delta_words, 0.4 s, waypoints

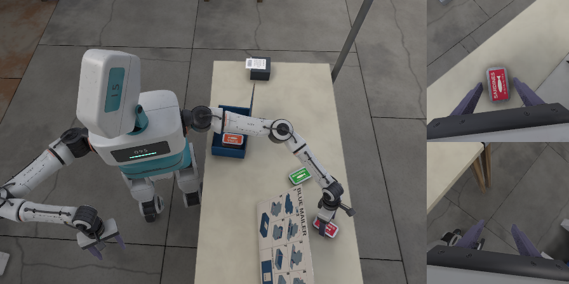R -428 1210 202, 5 97 -24, -90 -6 -43, 78. L 455 1371 333, 15 95 -26, -61 -12 -78, 88. Base. Camera 2208, -3 87 48, 100 3 0

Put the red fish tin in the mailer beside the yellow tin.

R right 0 L left 2 down 13 near 1 tipaway 0 close 7 B500500500
